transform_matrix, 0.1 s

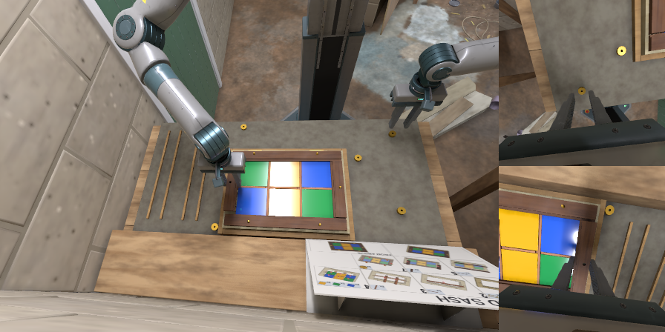R 549 -353 90, 0 0 -100, 0 -100 0, 37. L 329 196 97, 0 0 -100, 0 -100 0, 35. Base. Camera 880 -162 881, -44 -15 -89, -8 99 -13
right matrix: 1.000 -0.003 0.000 0.549 -0.003 -1.000 -0.001 -0.353 0.000 0.001 -1.000 0.090; gripper: 0.037
left matrix: 1.000 -0.004 -0.001 0.329 -0.004 -1.000 0.000 0.196 -0.001 0.000 -1.000 0.097; gripper: 0.035
base: 0.000 0.000 0.000

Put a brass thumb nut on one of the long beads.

right matrix: 1.000 -0.003 0.000 0.549 -0.003 -1.000 -0.001 -0.353 0.000 0.001 -1.000 0.087; gripper: 0.027
left matrix: 1.000 -0.004 -0.001 0.328 -0.004 -1.000 0.000 0.195 -0.001 0.000 -1.000 0.092
